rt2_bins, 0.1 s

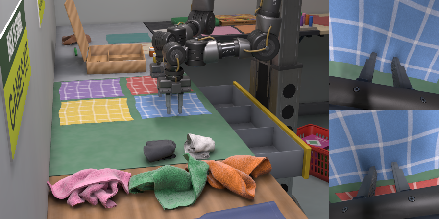R 366 -39 813, 0 0 -100, 98 -22 0, 30. L 412 152 813, 0 0 -100, -98 22 0, 32. Base. Camera 1101 1709 1437, -36 -87 -34, -92 39 -1

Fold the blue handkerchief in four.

0 128 128 128 128 128 128 195 128 128 128 128 128 128 196 128 128 128
